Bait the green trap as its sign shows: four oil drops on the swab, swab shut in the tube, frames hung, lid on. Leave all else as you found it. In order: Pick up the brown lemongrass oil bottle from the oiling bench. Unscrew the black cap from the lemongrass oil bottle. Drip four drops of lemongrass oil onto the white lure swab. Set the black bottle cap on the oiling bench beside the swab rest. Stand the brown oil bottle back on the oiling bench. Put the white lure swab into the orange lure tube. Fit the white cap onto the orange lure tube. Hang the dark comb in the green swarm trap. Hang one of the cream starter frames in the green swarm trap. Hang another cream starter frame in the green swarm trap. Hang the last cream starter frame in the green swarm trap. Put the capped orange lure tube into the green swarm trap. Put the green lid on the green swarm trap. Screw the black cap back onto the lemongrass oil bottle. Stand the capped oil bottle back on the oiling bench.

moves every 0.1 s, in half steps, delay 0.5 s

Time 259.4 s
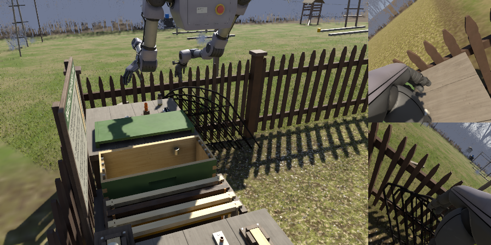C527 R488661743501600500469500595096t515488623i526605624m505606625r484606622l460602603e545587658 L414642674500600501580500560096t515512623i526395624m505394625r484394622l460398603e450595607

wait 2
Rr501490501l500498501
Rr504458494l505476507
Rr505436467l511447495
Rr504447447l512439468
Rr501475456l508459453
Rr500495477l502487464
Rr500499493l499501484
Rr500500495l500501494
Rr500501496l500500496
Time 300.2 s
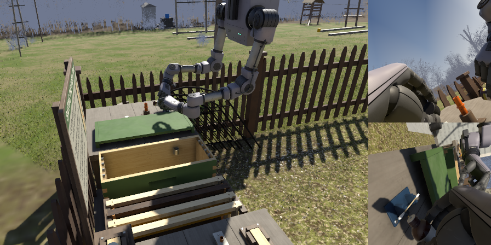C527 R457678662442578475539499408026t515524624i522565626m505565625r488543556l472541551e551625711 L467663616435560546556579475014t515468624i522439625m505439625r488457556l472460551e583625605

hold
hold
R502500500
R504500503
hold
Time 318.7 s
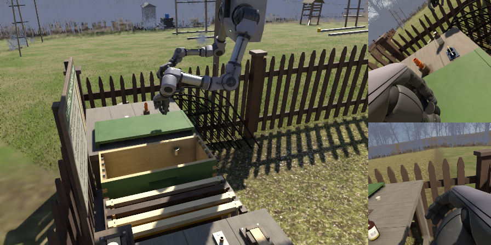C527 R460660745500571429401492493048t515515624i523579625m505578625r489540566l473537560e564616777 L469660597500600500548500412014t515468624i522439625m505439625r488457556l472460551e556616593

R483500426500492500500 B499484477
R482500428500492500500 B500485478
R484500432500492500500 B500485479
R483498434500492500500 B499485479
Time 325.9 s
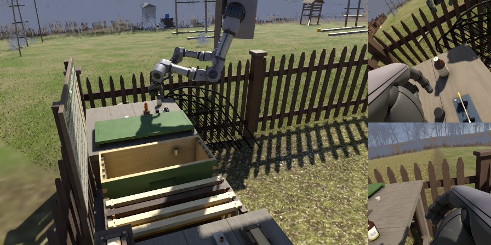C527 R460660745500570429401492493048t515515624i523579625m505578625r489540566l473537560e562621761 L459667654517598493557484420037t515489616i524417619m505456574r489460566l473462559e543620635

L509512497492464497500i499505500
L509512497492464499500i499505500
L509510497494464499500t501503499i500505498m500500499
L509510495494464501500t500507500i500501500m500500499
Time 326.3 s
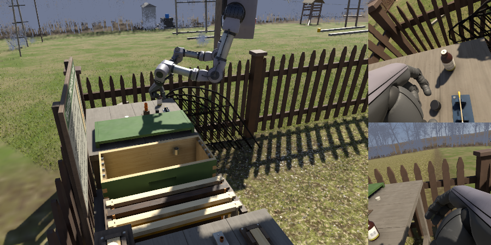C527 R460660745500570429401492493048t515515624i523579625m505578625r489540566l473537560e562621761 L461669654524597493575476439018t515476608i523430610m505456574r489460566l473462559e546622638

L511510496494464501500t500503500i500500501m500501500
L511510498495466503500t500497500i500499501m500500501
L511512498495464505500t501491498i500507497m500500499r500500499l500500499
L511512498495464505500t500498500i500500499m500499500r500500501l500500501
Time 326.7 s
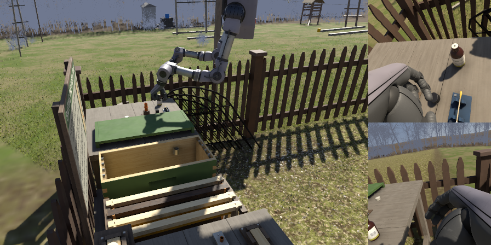C527 R460660745500570429401492493048t515515624i523579625m505578625r489540566l473537560e562621761 L463671653528596496589472463006t515468609i522438610m505456574r489460566l473462559e551624642

L513512496497464506500t500499500i500501500r500500501
L513512496497464508500i500496502m500500501r500500501l500500501
L513512496496464510500
L513512498496466510500
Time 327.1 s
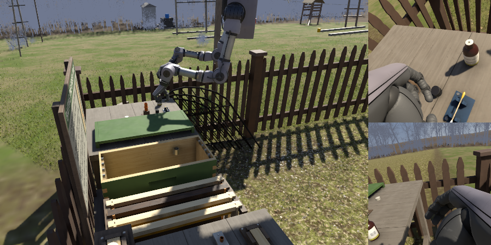C527 R460660745500570429401492493048t515515624i523579625m505578625r489540566l473537560e562621761 L465673652527596500596473489008t516471608i522439610m505457574r489460566l473462559e556625647

L513512498498466512500
L513512496498466514500
L515512497500466514500
L515512497500466514500
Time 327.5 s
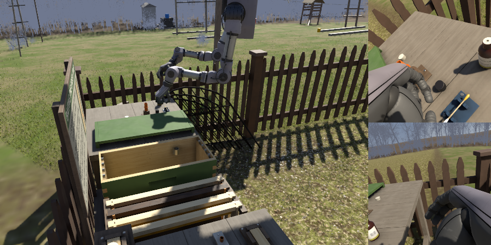C527 R460660745500570429401492493048t515515624i523579625m505578625r489540566l473537560e562621761 L467676652522597504596478516005t516468608i522440609m505456574r489460566l473462560e562626651

L515512497499466516500
L513512498499472518500
L508508499500482512500
hold
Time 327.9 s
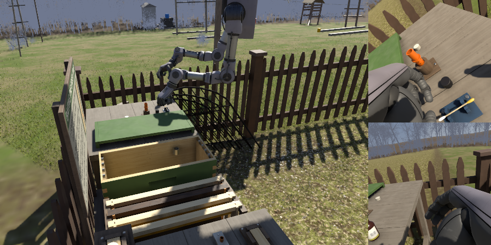C527 R460660745500570429401492493048t515515624i523579625m505578625r489540566l473537560e562621761 L470679651510599508589488543005t516468608i522439610m505456574r489460566l473462560e568627655

L498500500
hold
L500504500
L499518504
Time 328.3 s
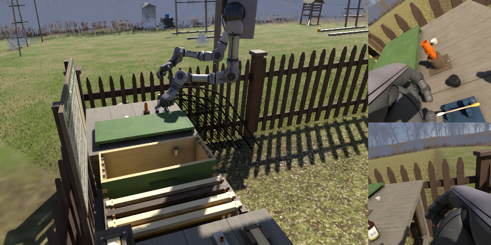C527 R460660745500570429401492493048t515515624i523579625m505578625r489540566l473537560e562621761 L472681651498600508580497560005t516468608i522439610m505456574r489460566l473462560e574626658

L499532508498498500500t500497500i500502500
L499532508t500494500i500505500
L499526504
Li500505500
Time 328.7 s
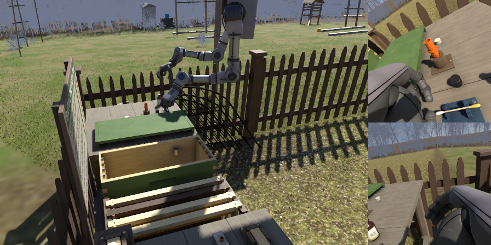C527 R460660745500570429401492493048t515515624i523579625m505578625r489540566l473537560e562621761 L472681651497600508579497561005t516468608i522439610m505456574r489460566l473462560e574626658

L500504498t500498500i500505500
Lt500498500i500505500
Lt500497500i500505499
Lt500499499i500503498m500500499r500500499l500500499
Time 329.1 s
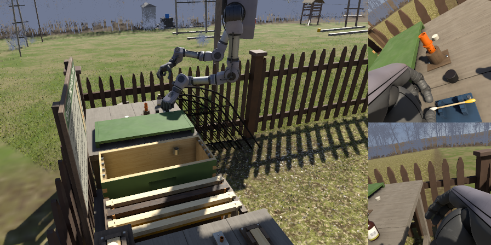C527 R460660745499570429401492493048t515515624i523579625m505578625r489540566l473537560e562621761 L471687652497600507579498562000t516464608i522442610m505456574r489460566l473462560e573626660

Lt501497498i500504497m500500497r500500497l500500497
hold
L500498500t501495497m500500497r500500497
L500482500t501495498m500500497r500500497l500500498
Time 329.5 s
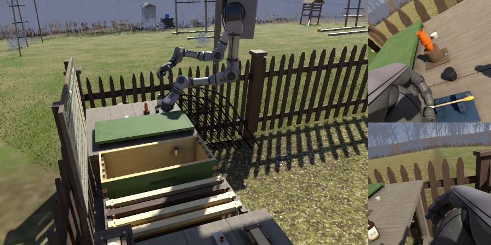C527 R460660745499570429401492493048t515515624i523579625m505578625r489540566l473537560e562621761 L471688652497600507579498562000t516462609i521447610m505456574r489460566l473462560e573626659

L500462498m500500497l500500498
L498436489496504499500m500500497r500500497l500500498
L495420481490508498500m500500497r500500497l500500498
L485420479480510500500
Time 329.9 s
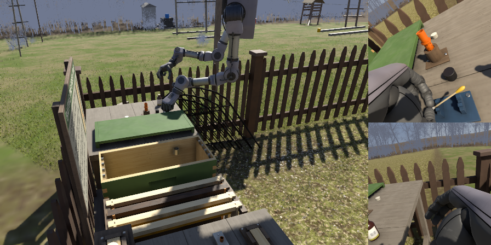C527 R460660745499570429401492493048t515515624i523579625m505578625r489540566l473537560e562621761 L471688652497600507579498562000t516462608i521448609m505456572r489460564l473462557e573626659

L476434484471512503500m500500497r500499498l500499498
L471448489467512504500
L469458491464512506500
L469468492466510508500
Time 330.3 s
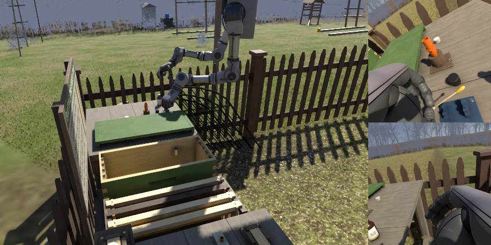C527 R460660745500570429401492493048t515515624i523579625m505578625r489540566l473537560e562621761 L471678650497600505580499560000t516462608i521448609m505456568r489460560l473462555e574626659

L469474492466510508500m500499499r500499499l500499499
L470478495466512506500
L468480494466514506500
L470484495468514507500
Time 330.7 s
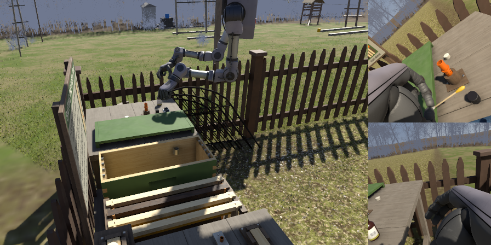C527 R460660745499570429401492493048t515515624i523579625m505578625r489540566l473537560e562621761 L466664646494599484584513552000t516462608i521448609m505456565r488459558l473462553e570626662

L470486495468514507500
L470488495468516507500
L468490494469516505500
L470492495469518505500
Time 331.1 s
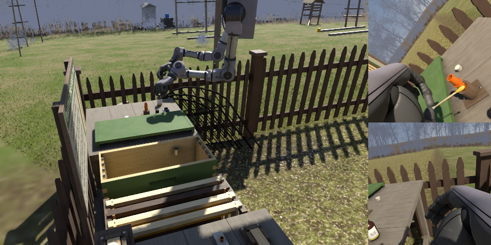C527 R460660745499570429401492493048t515515624i523579625m505578625r489540566l473537560e562621760 L459658644487591460587530539000t516462608i521448609m505455564r488458557l472461552e567626665

L470492495469518503500
L470494495469518501500
L470494495469520501500
L470496495469522501500
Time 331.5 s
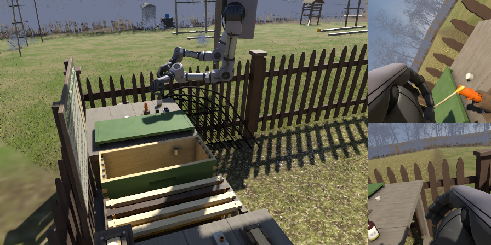C527 R460660745499570429401492493048t515515624i523579625m505578625r489540566l473537560e562621761 L452654642477578442589541520000t516462608i521448609m505455564r488458557l472461552e564626663

L473498493470520499500
L471498493470522497500
L470498495472522495500t501495497i500503499
L473498493473522493500
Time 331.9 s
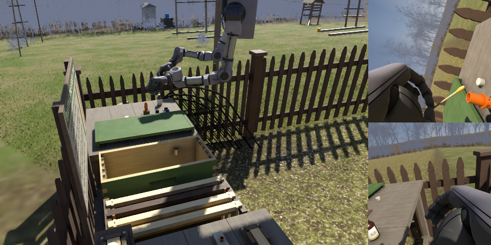C527 R460660745499570429401492493048t515515624i523579625m505578625r489540566l473537560e562621761 L445652641468562429590544498000t516462608i521448609m505455564r488458557l472461552e561626658

L475500494475522494500
L485500495485514495500
hold
L500500502
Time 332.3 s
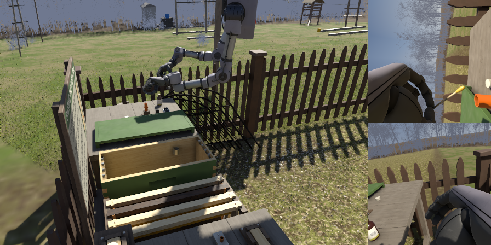C527 R460660745499570429401492493048t515515624i523579625m505578625r489540566l473537560e562621761 L438651639455544422588539472000t516462608i521448609m505455564r488458557l472461552e558626652

hold
L500500500498500502500
L500502502486498502500
L500502502473496501500
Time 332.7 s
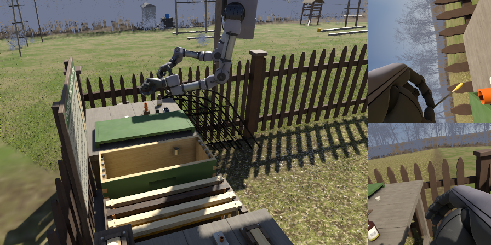C527 R460660745499570429401492493048t515515624i523579625m505578625r489540566l473537560e562621761 L434650638449536422585532459000t516462608i521448610m505455564r488458557l472461552e556625648

L499504504467494502500
L499504504467496504500
L499504504467496504500
L500506502467498502500
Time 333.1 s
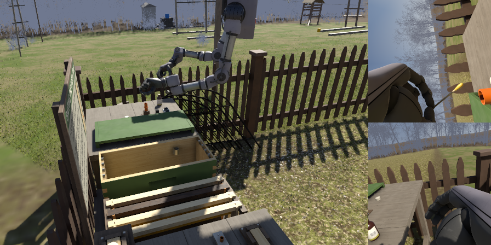C527 R460660745499570429401492493048t515515624i523579625m505578625r489540566l473537560e562621761 L434650638449534421585531458000t516462608i521448610m505455564r488458557l472461552e556625649

L499510504471500503500
L501518504477500504500
L503530505
L503538505
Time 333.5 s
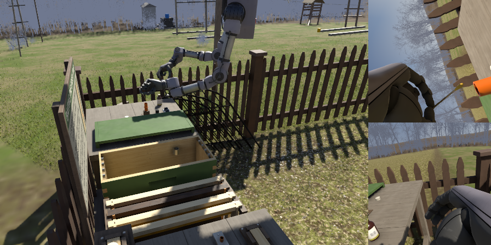C527 R460660745499570429401492493048t515515624i523579625m505578625r489540566l473537560e562621761 L434650639451512414586523455000t516462608i521448610m505455564r488458557l472461552e552625650

L505542509
L508542514t501496498i500503499
L508534514t500499499i500501499
L508526512t500501500i500499500
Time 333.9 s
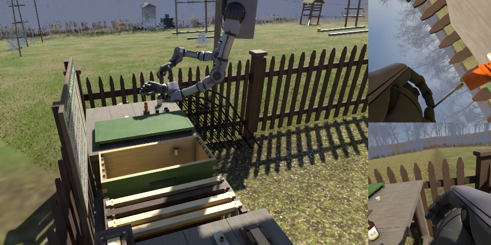C527 R460660745499570429401492493048t515515624i523579625m505578625r489540566l473537560e562621760 L434653640452494413586516451000t516462608i521448610m505455564r488458557l472461552e549624650

L504516511
Lt500502500i500499500
Lt500504500i501495500m500501504r500501503l500501503
L504496511t500507501i501492500m500501507r500501505l500501505
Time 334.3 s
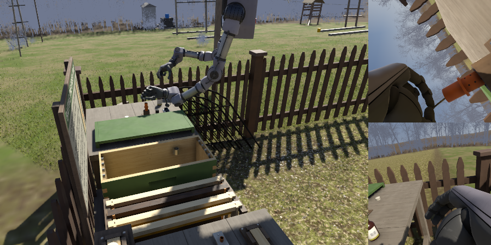C527 R460660745499570429401492493048t515515624i523579625m505578625r489540566l473537560e562621761 L435661642452494413586516451000t516461608i521447610m505455564r488458557l472461552e545623652

L509474518m500501507r500501505
L512450526t500503500m500500506r500501505l500501504
L517446531t500501500r500501504l500501503
L519454530r500501503
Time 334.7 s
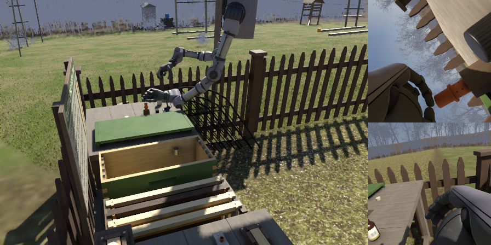C527 R460660744499570429401492493048t515515624i523579625m505578625r489540566l473537560e562621761 L436664642449494414585514449000t516463608i521447610m505455564r488458557l472461552e545623652

L513474519m500500501
L505490507r500500501
Lm500500501
hold
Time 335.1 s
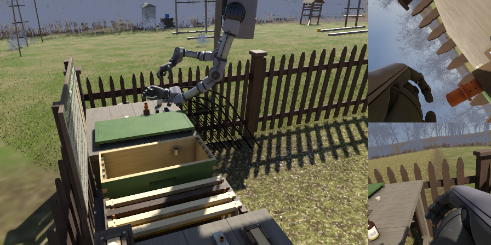C527 R460660745499570429401492493048t515515624i523579625m505578625r489540566l473537560e562621761 L438657646451494413586516451006t516468608i522439610m505456572r489459563l473462558e552625655

hold
Lt500503504i500495505m500500504
Lt499514512i501482514m500495522
Lt500527516i503466515m500472544
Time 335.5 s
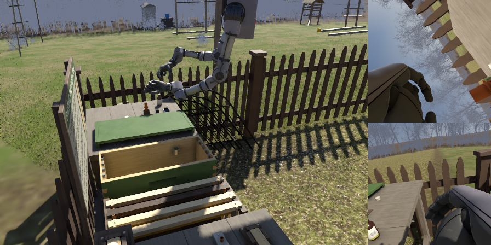C527 R460660745499570429401492493048t515515624i523579625m505578625r489540566l473537560e562621761 L440652649452494413586516452006t515469609i522439610m505456574r489460566l473463559e555625656

Lt500534512i503465509m500449545
Lt501530503i502474500m500447528
Lt500518498m500461508
Lt500508498m500481501
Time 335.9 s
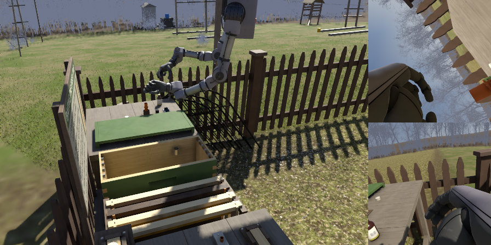C527 R460660745499570429401492493048t515515624i523579625m505578625r489540566l473537560e562621761 L440652649452494413586516452013t515473613i523433616m505457580r489460566l473463559e555625656

Lt500503499i500498500m500492500
hold
hold
hold
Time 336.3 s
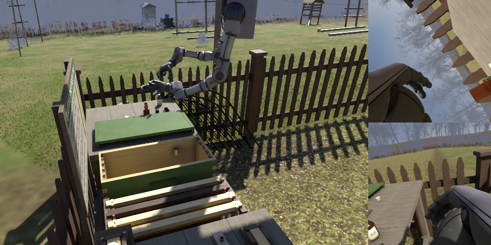C527 R460660745499570429401492493048t515515624i523579625m505578625r489540566l473537560e562621761 L440652649452494413586516452096t515510624i526396624m505399625r489460566l473463559e555625656

R519500493500494502500 L497498493510488502500t500494502i500502501m500501500
R537500488501486504500 L494498487520478503500t500490501i500505501m500505500
R543500485501484504500 L493496484526474503500t500487501i499508501m500508500
R539500487499486504500 L495496483526476503500t500488500i499510500m500511500
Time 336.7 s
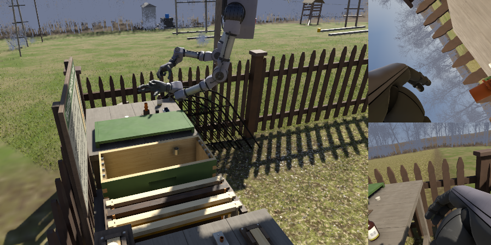C527 R460660745499570429401492493048t515515624i523579625m505578625r489540566l473537560e562621761 L440652649452494413586516452096t515512623i526394624m505394625r489460566l473463559e555625656

R526500490500490502500 L495494483528476501500t500490500i499510500m500511500
L495496483528476501500t500490500i499510500m500511500
L493494483528478501500t500489500i499510500m500511500
L495494481529482499500t500488500i499511500m500511500
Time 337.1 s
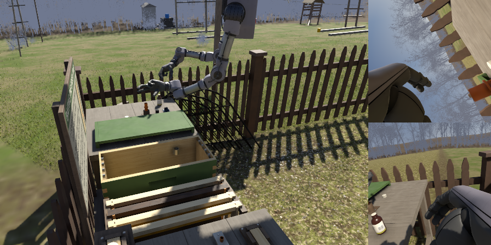C527 R467660742504571430402490484048t515515624i523579625m505578625r489540566l473537560e566623760 L439652646465507406592523468085t515501625i525401626m505400625r489460566l473463559e551625660

L498494479531482499500t500495500i499511500m500511500
L496494479531484499500t500497500i499510500m500510500
L494492479533486498500t500498500i500505500m500505500
L496494477533488498500i500503500m500504500
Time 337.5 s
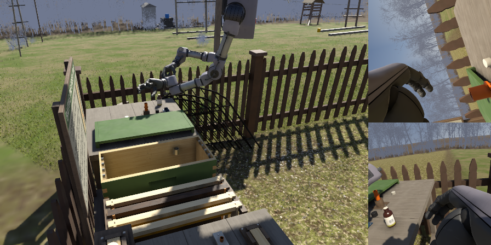C527 R469660742505571430402489481048t515515624i523579625m505578625r489540566l473537560e568623760 L439652642479524405595528486063t515490625i524412626m505412625r489460566l473463559e547623664

L496494477535490498500t500501500m500501500
L498494477535492496500t500494499i500505499m500505499r500500499
L498494477535494496500t500499500i500501500m500501500r500500501
L498496475535498496500t500496500i500502500m500502500r500501500
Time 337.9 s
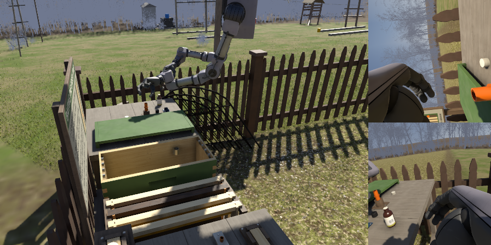C527 R469660742506571430402489481048t515515624i523579625m505578625r489540566l473537560e567623760 L438652638491546412596528504044t515484625i523424626m505424625r489460566l473463559e544623665

L498496475535500496500t500501500i500498500m500498500r500500501
L498496475536502494500
L496496475534504494500
L496496475533506496500
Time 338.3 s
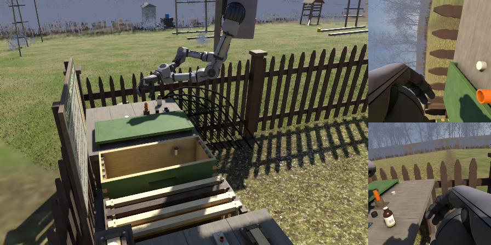C527 R469660742506571430402489481048t515515624i523579625m505578625r489540566l473537560e567623760 L438652634497568426596522517037t515480624i523428625m505427625r489460566l473463559e543622662

L498496475535508496500
L500496476535510496500
L498498477533512496500
L498498477533514496500
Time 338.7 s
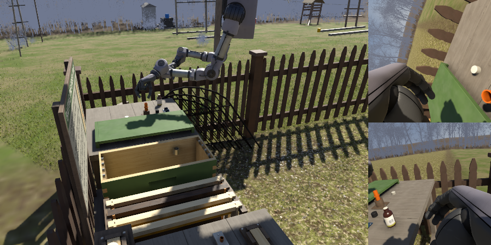C527 R469660742506571430402489481048t515515624i523579625m505578625r489540566l473537560e567623760 L437651629499584446597514520040t515481624i523426625m505426625r489460566l473463559e541622654

L498498477531516495500
L498498477531518497500
L498500477531518497500
L500498480529518497500
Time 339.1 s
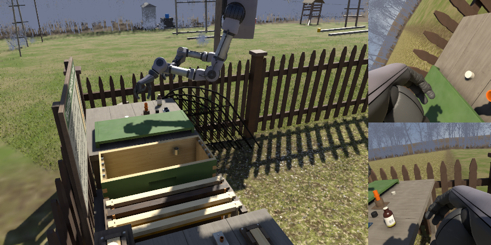C527 R469660742506571430402489481048t515515624i523579625m505578625r489540566l473537560e567623760 L437651625499595469599506515040t515481624i523426625m505426625r489460567l473463559e541621640

L498498487519512497500
L499500496508504499500
hold
hold
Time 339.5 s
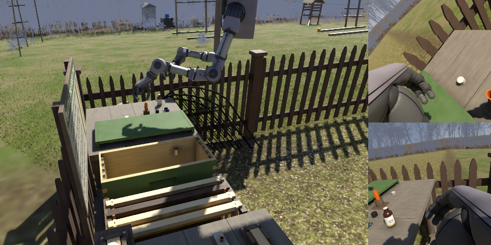C527 R469660742506571430402489481048t515515624i523579625m505578625r489540566l473537560e567623760 L437651621499600491600501503040t515481624i523426625m505426625r489460567l473463559e541616624

B501501499
B505508489
B514519472
L496496497 B522530456
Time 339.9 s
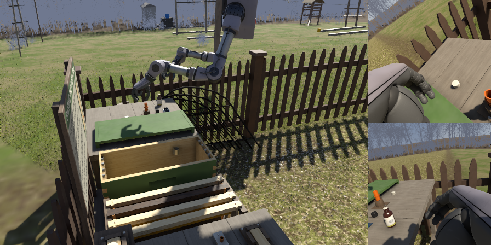C527 R469660742506571430402489481048t515515624i523579625m505578625r489540566l473537560e567623760 L436651619500600500600500497040t515481624i523426625m505426625r489460567l473463559e541613617

B526536449
B524533453
B517523466
B508510484
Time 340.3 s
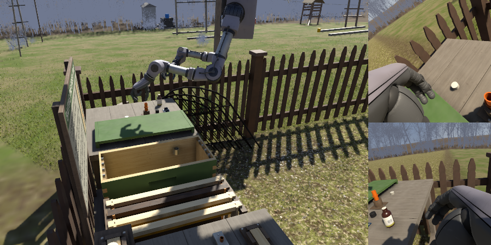C527 R468661743503571430402489485048t515515624i523579625m505578625r489540566l473537560e566623757 L431652622500600500600500494040t515481624i523426625m505426625r489460567l473463559e535613616

hold
hold
hold
R498500500
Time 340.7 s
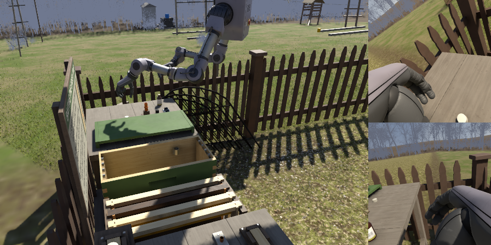C527 R460660748493571430401489498048t515515624i523579625m505578625r489540566l473537560e560623749 L407650633500600500598500480040t515481624i523426625m505426625r489460567l473463559e510613613

hold
hold
L500520500
L500542500
